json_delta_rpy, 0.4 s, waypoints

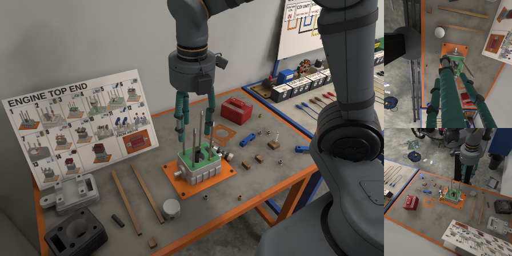R 456 131 267, -1 -1 -100, 63 78 -1, 65. Base. Camera 35 383 684, 65 -39 -65, -50 -86 2

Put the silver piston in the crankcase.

{"arm": {"position": {"x": -18.4, "y": 61.6, "z": -146.5}, "rotation": {"roll": 0.0, "pitch": -0.7, "yaw": -9.3}, "grip": 0.59}, "base": {"forward": 0.0, "left": -0.1, "turn_left": 0.0}}
